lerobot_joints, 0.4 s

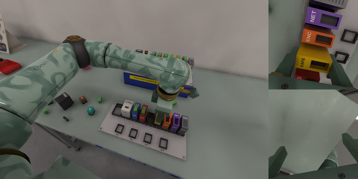R joints 124 73 -97 92 150 -137 116, 452 -469 251, 0 0 -100, -70 -71 0, 110. L joints 98 17 -94 106 120 -104 35, 419 19 86, 0 0 -100, -100 -6 0, 56. Torso joints 294. Base. Head 22 47. Camera 158 30 480, 64 26 -73, 37 -93 0
{"right_j1.pos": 124.5, "right_j2.pos": 73.4, "right_j3.pos": -96.9, "right_j4.pos": 91.8, "right_j5.pos": 149.7, "right_j6.pos": -136.7, "right_j7.pos": 115.6, "right_grip.pos": 100, "left_j1.pos": 97.8, "left_j2.pos": 17.0, "left_j3.pos": -93.9, "left_j4.pos": 105.7, "left_j5.pos": 120.4, "left_j6.pos": -104.4, "left_j7.pos": 35.2, "left_grip.pos": 51, "t1.pos": 294.2, "forward.pos": 0.0, "left.pos": 0.0, "turn_left.pos": 0.0, "pan.pos": 21.8, "tilt.pos": 46.6}

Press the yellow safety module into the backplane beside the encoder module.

{"right_j1.pos": 124.5, "right_j2.pos": 73.4, "right_j3.pos": -96.9, "right_j4.pos": 91.8, "right_j5.pos": 149.7, "right_j6.pos": -136.7, "right_j7.pos": 115.6, "right_grip.pos": 100, "left_j1.pos": 95.8, "left_j2.pos": 16.9, "left_j3.pos": -94.6, "left_j4.pos": 105.3, "left_j5.pos": 117.8, "left_j6.pos": -103.4, "left_j7.pos": 34.7, "left_grip.pos": 41, "t1.pos": 294.2, "forward.pos": 0.0, "left.pos": -0.1, "turn_left.pos": 0.0, "pan.pos": 21.8, "tilt.pos": 46.6}
